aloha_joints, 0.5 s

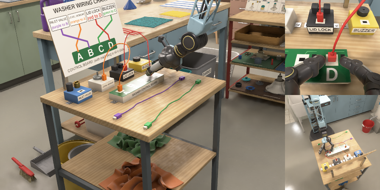R joints 9 50 1 110 -3 -31 90, 875 -110 57, 78 -8 -62, -11 -99 0, 28, tips 0 -27 175, 30 120 161, 0 25 178, -30 124 157. Torso joints 567. Base. Camera 40 1140 619, 53 -74 -41, -82 -57 -5
[0.159, 0.864, 0.018, 1.928, -0.045, -0.548, 1.575, 0.19, 0.000, -0.027, 0.175, 0.030, 0.120, 0.161, 0.000, 0.025, 0.178, -0.030, 0.124, 0.157, 0.567, 0.000, 0.000, 0.000]

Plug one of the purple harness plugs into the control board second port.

[0.106, 0.734, -0.023, 2.078, 0.010, -0.538, 1.515, 0.18, 0.000, -0.026, 0.176, 0.030, 0.125, 0.156, 0.000, 0.025, 0.178, -0.030, 0.125, 0.157, 0.567, 0.000, 0.000, 0.000]
